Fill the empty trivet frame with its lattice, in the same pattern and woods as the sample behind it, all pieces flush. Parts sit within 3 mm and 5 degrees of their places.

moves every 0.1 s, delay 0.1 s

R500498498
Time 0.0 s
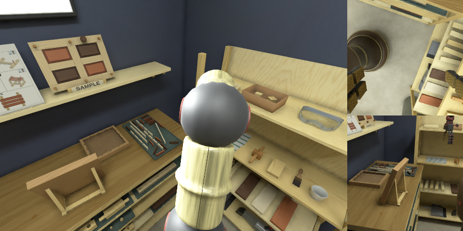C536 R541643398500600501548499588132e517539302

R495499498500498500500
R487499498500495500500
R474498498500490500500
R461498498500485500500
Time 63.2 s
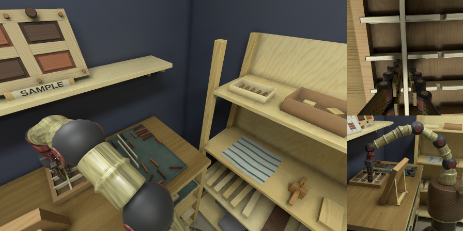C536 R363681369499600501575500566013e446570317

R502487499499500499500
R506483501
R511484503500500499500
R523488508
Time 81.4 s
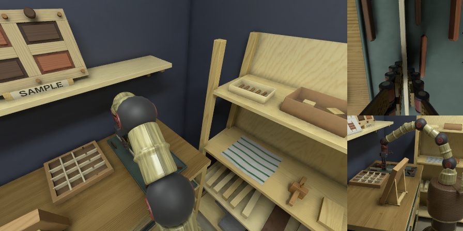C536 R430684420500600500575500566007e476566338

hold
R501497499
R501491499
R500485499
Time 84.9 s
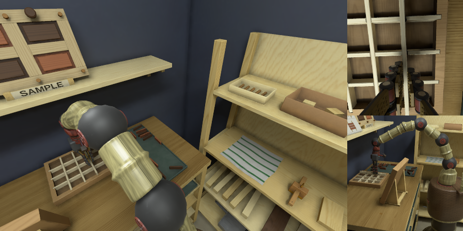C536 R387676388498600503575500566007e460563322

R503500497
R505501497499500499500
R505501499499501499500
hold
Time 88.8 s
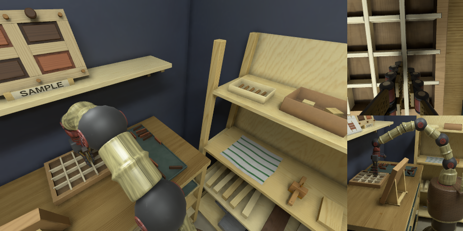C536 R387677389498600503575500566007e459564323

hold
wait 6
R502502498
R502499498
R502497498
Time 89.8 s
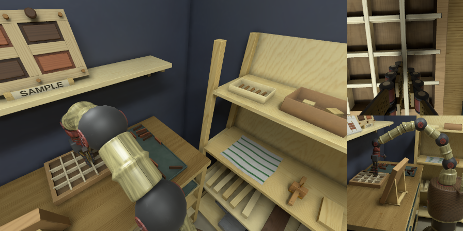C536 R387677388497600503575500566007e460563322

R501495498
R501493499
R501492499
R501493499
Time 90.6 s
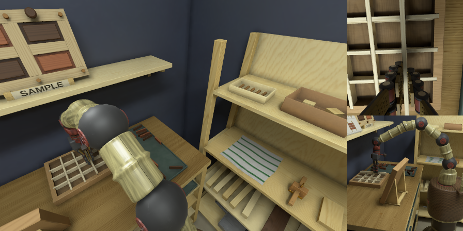C536 R388674388498600503575500566007e461562321

R501494499
hold
hold
hold
R507498504
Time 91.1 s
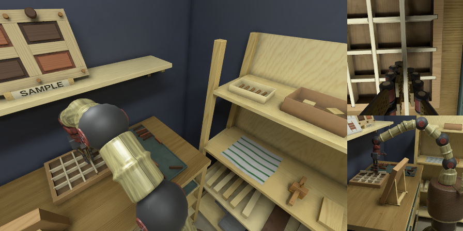C536 R388672388498600503575500566007e461561321

R516498509
R529498517499500500500
R539497524
R548497531
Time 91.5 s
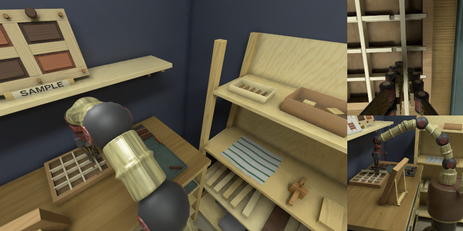C536 R397672394498600502575500566007e466560324

R553498534500499499500
R554500534
R550500532500500498500
R542503526500500498500
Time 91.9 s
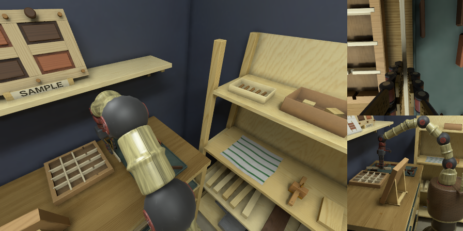C536 R415672406498600501575501566007e473559328

R533507520
R521510512500500499500
R511509506499500499500
R505504502
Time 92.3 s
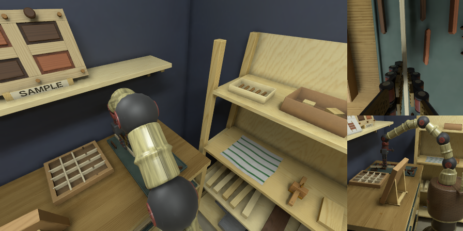C536 R430676416499600500575501566007e477561333

hold
hold
R500498498
hold
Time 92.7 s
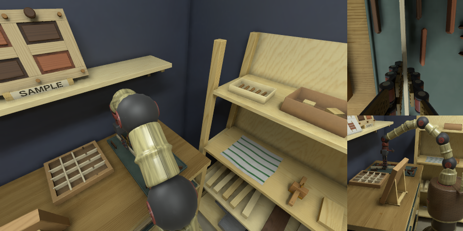C536 R431677417500600500575500566007e478562334

hold
hold
R500498498
hold
hold
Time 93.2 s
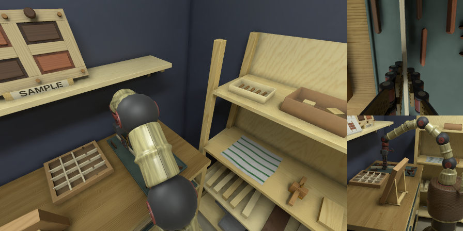C536 R431677417500600500575500566007e477562334

hold
R500499499
R500501498
R500503498
R500503498
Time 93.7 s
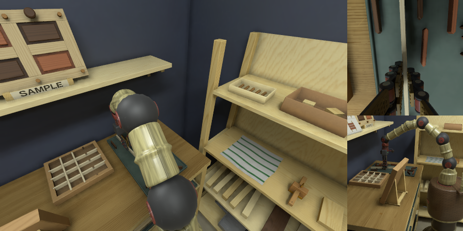C536 R431678416500600500575500566007e477562334

R501503499
R501503499
R501503499
R500503498
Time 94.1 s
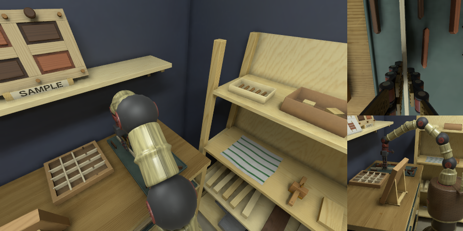C536 R431680417500600500575500566007e477563335

R500503498
R500504498
R501504499
R501504499
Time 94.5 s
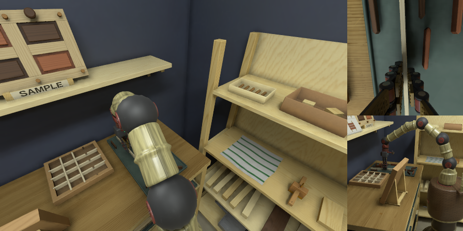C536 R431683417499600500575500566007e477564336

R501503499
R500504499
hold
hold
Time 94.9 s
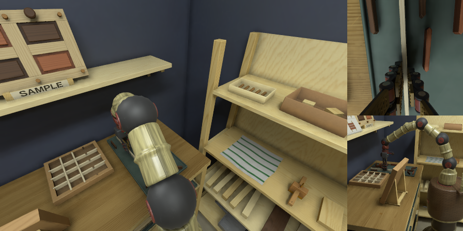C536 R431684417500600500575500566007e476565337

R500498499500500500500
hold
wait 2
R501498498500500500510
R501498498500500500506
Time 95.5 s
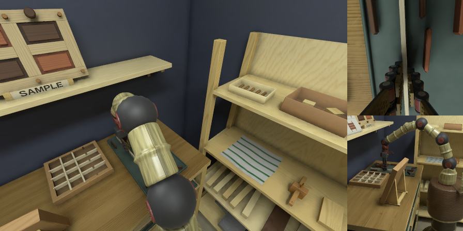C536 R431684417500600500575500566007e476564336

hold
hold
R500498499
hold
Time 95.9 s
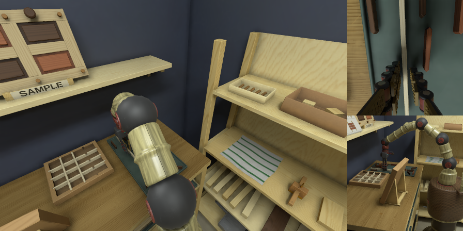C536 R431684417500600500575500566016e476564336

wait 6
R501498499
hold
hold
hold
R501490498500500500507
R501482497
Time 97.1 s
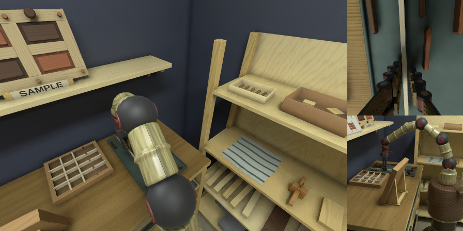C536 R431684417500600500575501566013e477564336

R505482494
R509488489
R511493487
R510496488
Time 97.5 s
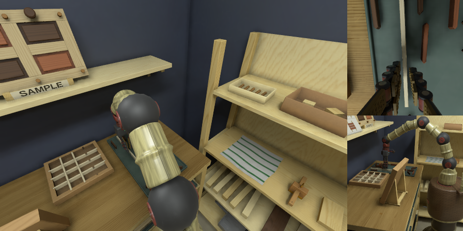C536 R433679414500600500575501566018e479561333

R506498492
R502499496500500499500
hold
hold
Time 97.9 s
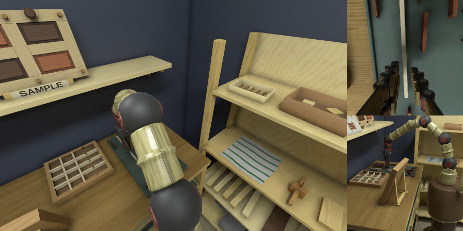C536 R435678411500600500575500566020e480559331

R496499504
R491500509
R488501511500499500500
R489501510
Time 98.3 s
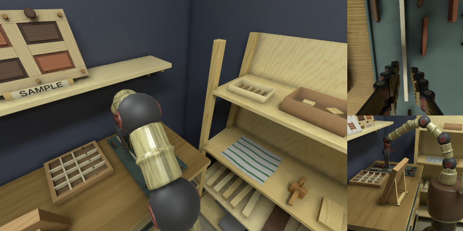C536 R433679414500600500575500566020e478562334

R494501506
R498502501
R501505498
R501506498
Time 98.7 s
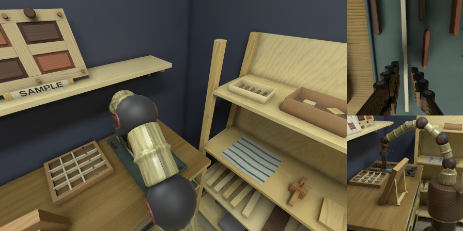C536 R430680417500600500574500567020e476563335

R501507499
R500506499
R500503499
hold
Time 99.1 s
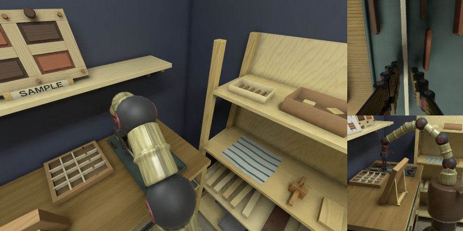C536 R430684417500600500574500567020e476565336

hold
R501498498500500500480
hold
hold
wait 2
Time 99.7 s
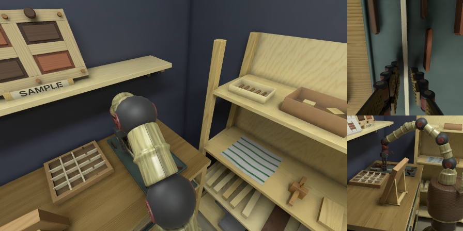C536 R430684417500600500574500567020e476565336

hold
hold
hold
hold
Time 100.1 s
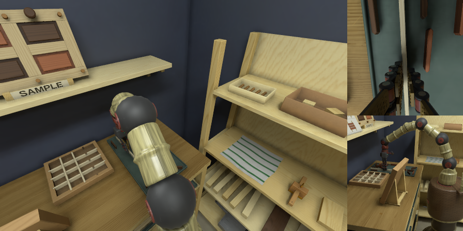C536 R430684417500600500574500567007e476565336

hold
R500497499
R500491499
R500484499
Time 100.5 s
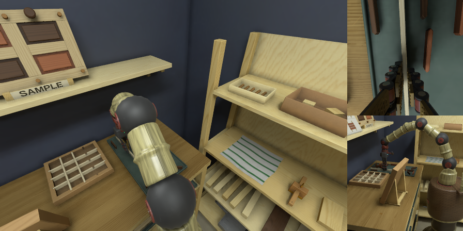C536 R430684417500600499574500567007e476565336

R501480499
R500480498
R496482496
R489485492501500501500
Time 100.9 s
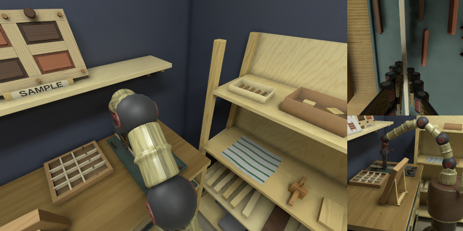C536 R430675416500600500574500567007e477562334

R476489484
R463492475
R453495469500501500500
R447497466
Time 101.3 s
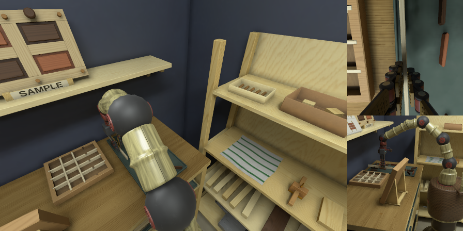C536 R415672407500600501575500566007e471560329

R447498466501501501500
R451498468
R459499472
R468500478
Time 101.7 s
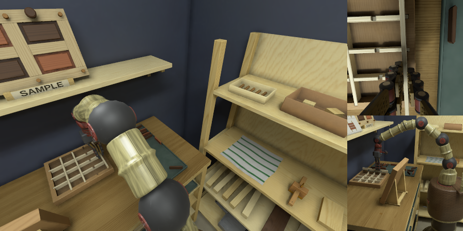C536 R394672394500600502575499566007e463562324

R478502485500500502500
R486502490
R494501494
hold
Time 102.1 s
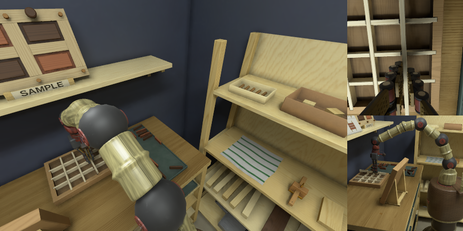C536 R387674389498600502575500566007e460563323

hold
hold
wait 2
R501499500
hold
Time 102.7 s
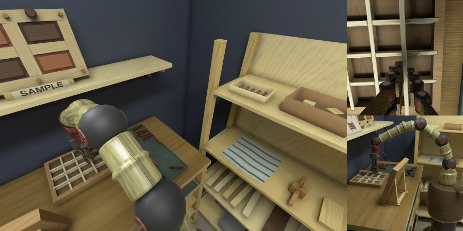C536 R387674389498600502575500566007e460563323

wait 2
R501499499
R501501499
R501503499
R501503499501500500500
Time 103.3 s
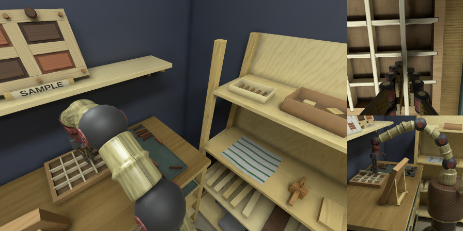C536 R387675390498600502575500566007e459564323

R500501499
R499501497
R499501496
R500500496
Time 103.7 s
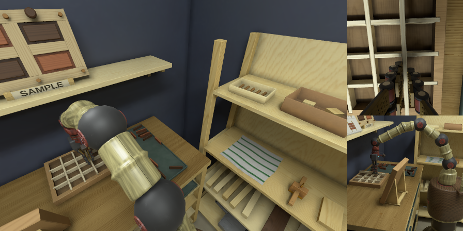C536 R386676389498600502575500566007e459564323

R501499497
R503499498499501500500
R504499498
R504499499499502499500
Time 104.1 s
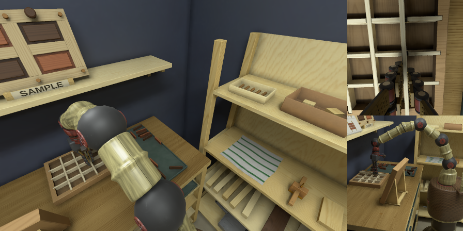C536 R387676389498600502575500566007e459564322

hold
R503500498498500499500
R502500497
R501501496498499498500
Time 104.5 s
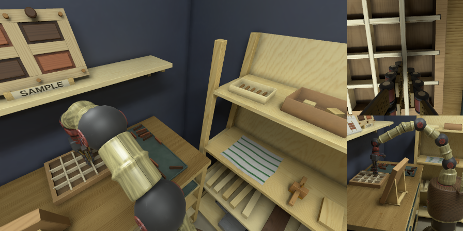C536 R387677389499600502576500565007e459564323

R500501496499498498500
R501501497499499499500
R501501498
R502502499499500500500
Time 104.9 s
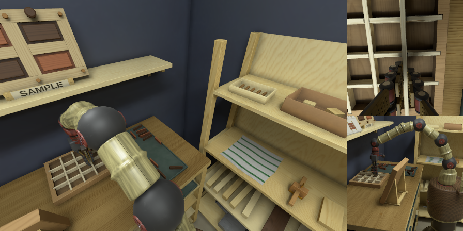C536 R387677389500600500575500566007e458565323

hold
R502500499500500500500
hold
hold
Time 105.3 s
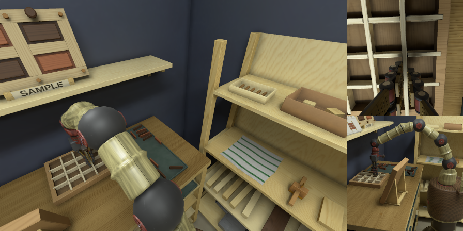C536 R387678389500600500575500566007e458565324

hold
R501501498
R501503498
R501505499
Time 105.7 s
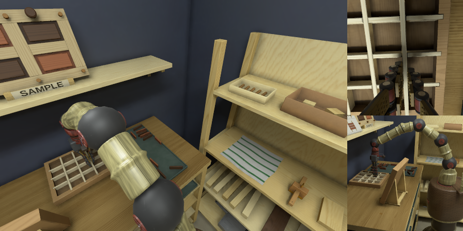C536 R387679389500600500575500566007e458565324

R501505499
R501504499
R501503499
hold
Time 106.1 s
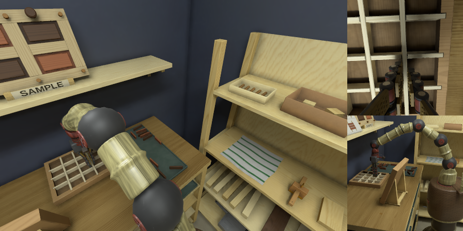C536 R387681389500600500575500566007e457566325

R501500499
hold
hold
R501499499500500500513
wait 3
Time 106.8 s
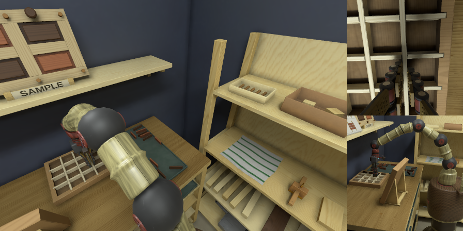C536 R387681389500600500575500566007e457567325

hold
R501498499
R501494499
R501486499
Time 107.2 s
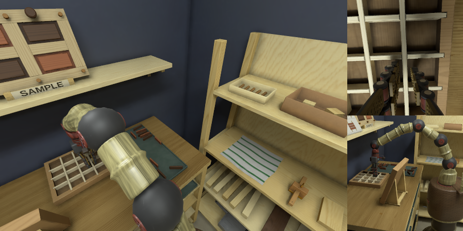C536 R387682389500600500575500566020e457567325

R502481501
R506482504
R515487512500501500500
R525490522
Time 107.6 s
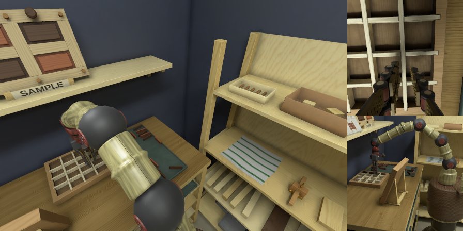C536 R388676390500600500575500566020e459564324

R535493532500501500500
R543496539500501500500
R547498542500502500500
R547499543
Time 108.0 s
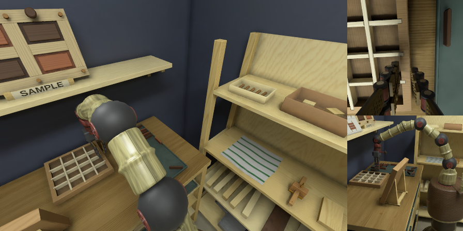C536 R404673405500600500577500564020e467564331

R545498541
R543499539501501499500
R538501533501502499500
R531505527
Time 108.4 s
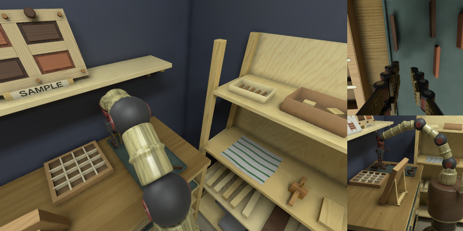C536 R421674421500600500578501563020e472566337

R521507518
R512509510
R506506504
hold
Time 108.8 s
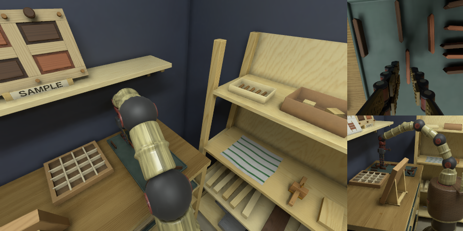C536 R431678430500600500578500562020e476569343

hold
hold
hold
hold
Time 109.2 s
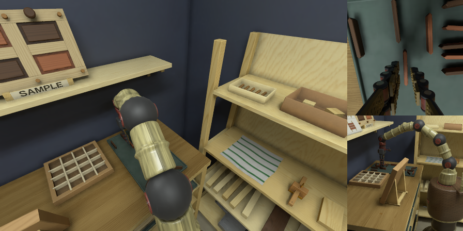C536 R431678430500600500578500562020e476569343

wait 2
R500502498
R501506498
R501508499
R501506499
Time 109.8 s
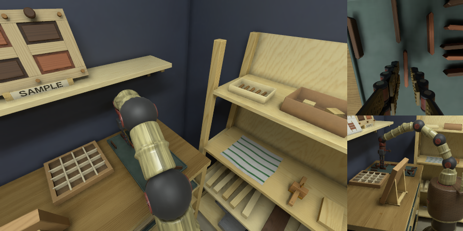C536 R431681430500600500578500562020e475570344

R501506499
R500505498
R500503498
hold
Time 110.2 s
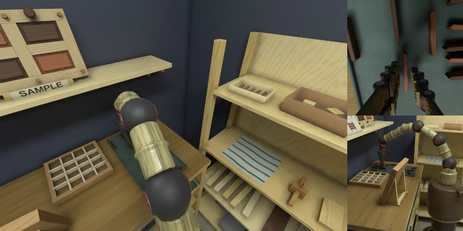C536 R431684430500600500578500562020e475571344

R501498499
hold
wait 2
R500498499500500501480
hold
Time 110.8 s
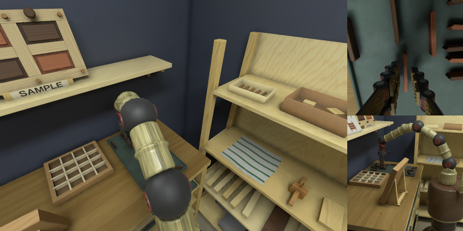C536 R431684430500600500578500562020e475571345

R501498498500500500500
hold
hold
R500498499
